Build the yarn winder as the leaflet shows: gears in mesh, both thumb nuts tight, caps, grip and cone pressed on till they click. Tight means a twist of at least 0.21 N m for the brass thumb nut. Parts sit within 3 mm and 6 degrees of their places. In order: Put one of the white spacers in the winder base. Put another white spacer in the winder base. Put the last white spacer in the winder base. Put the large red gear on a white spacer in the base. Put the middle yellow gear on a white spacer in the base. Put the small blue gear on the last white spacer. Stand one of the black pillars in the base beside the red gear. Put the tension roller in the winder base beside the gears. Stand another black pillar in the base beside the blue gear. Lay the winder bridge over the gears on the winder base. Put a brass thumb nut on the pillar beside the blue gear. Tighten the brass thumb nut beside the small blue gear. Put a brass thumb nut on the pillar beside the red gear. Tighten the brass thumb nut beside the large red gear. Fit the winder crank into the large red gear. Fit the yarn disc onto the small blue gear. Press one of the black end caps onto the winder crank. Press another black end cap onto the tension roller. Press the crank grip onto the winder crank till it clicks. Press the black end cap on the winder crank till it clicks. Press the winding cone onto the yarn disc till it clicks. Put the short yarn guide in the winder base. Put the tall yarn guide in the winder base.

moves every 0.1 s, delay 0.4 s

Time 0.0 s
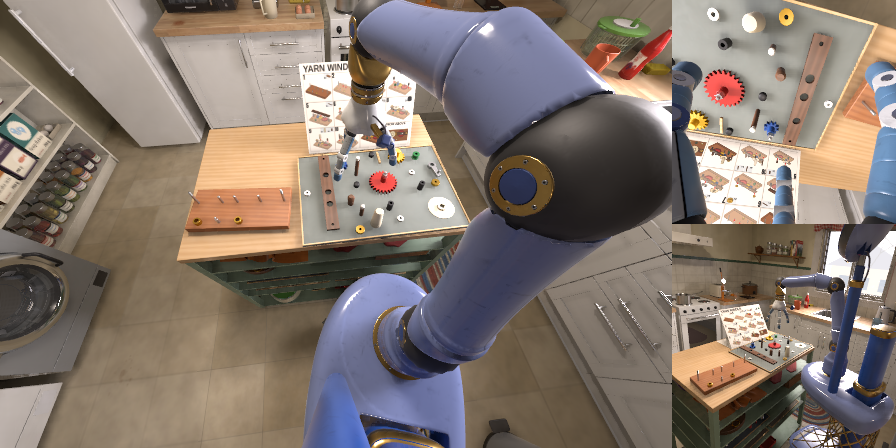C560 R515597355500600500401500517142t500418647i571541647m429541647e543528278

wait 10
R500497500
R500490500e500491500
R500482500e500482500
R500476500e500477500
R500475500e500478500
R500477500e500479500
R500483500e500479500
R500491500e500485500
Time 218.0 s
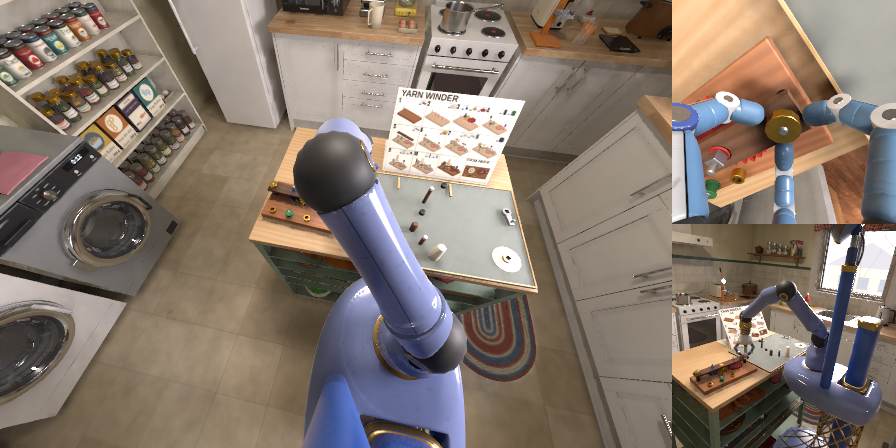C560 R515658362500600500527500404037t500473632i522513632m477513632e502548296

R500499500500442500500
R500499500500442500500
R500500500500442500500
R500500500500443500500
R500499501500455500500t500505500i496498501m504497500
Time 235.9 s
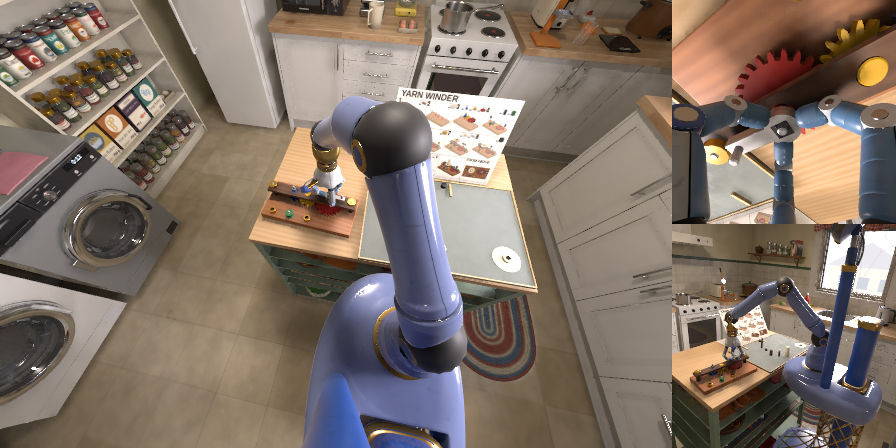C560 R495656368502600498476502597024t500479632i518509631m483509632e519546307

Rt500499500i501501500m499501500
Rt500498500i501501500m499501500
Rt500498500i502501500m498501500
Rt500496500i503502500m497502500
hold
Rt500499500i502502500m497502500
hold
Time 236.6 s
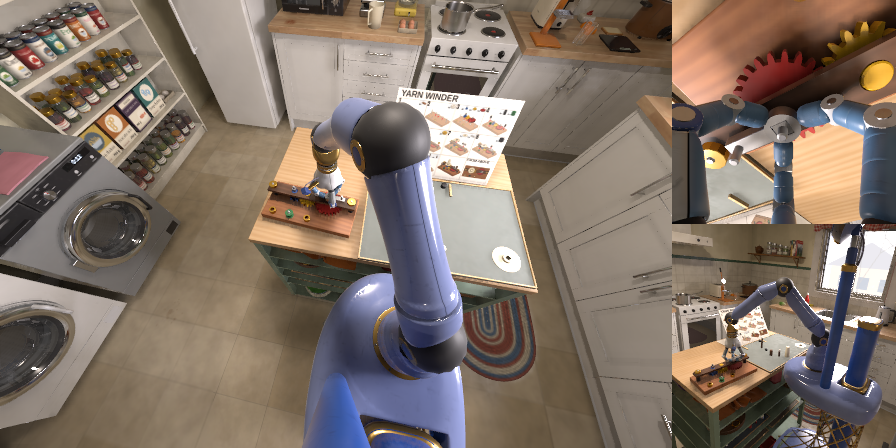C560 R495658368502600498474502597028t500477632i520510632m482510632e519547308

hold
Rt500500501i500501501
hold
Rm499501500
hold
R500498500i501500500
R500490500501500501500
R503482499502500502500
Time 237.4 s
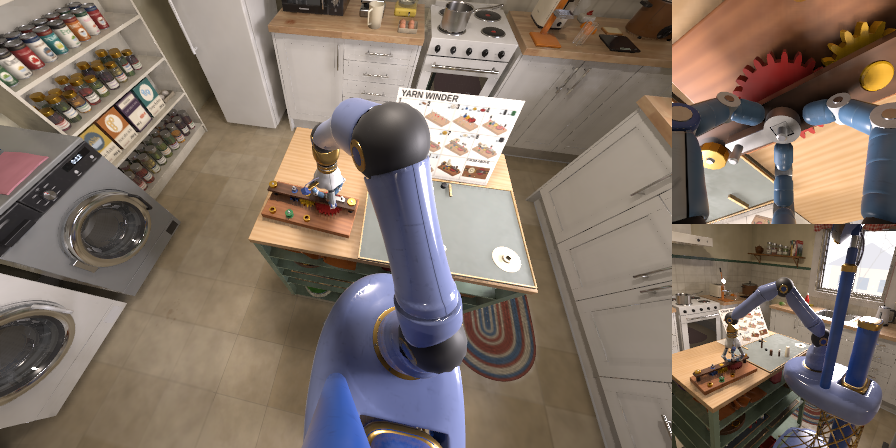C560 R495658368502600498474502597036t500473633i523513633m478512632e519547308

R515475494
R528473490
R544480485500501500500
R555490481
R560498479
R560503479499501499500
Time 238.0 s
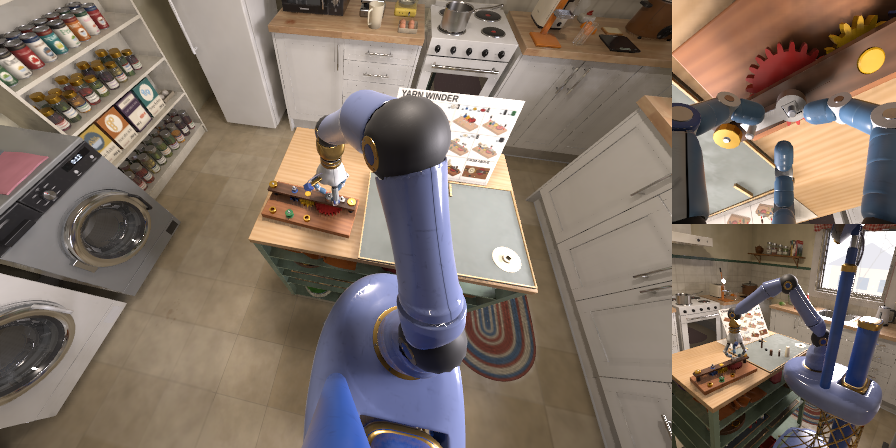C560 R499650366500600500474500597038t500473633i524513633m477513632e522543304

R561506480499502499500
R561507480
R561507479500502500500
R560506479
R560506479499502499500
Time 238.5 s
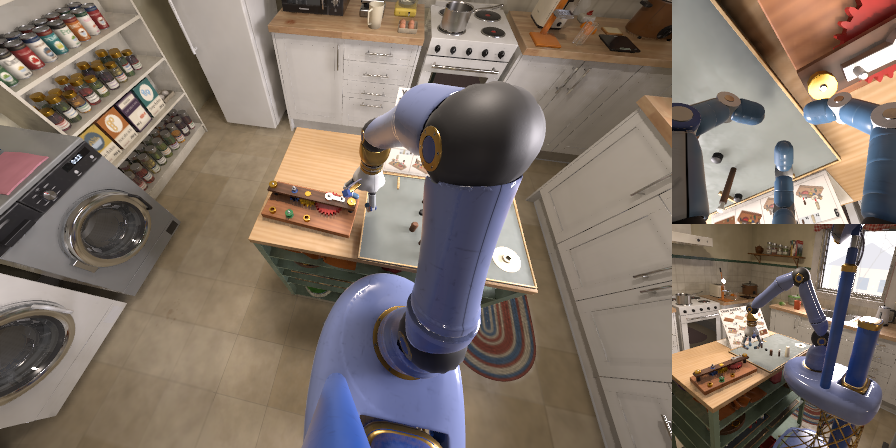C560 R528647357500600500476500597038t500473633i524513633m477513632e535534294

R560506479
R561506480500501499500
R560506479500501499500
R561507479500502499500
R560507480e518505506
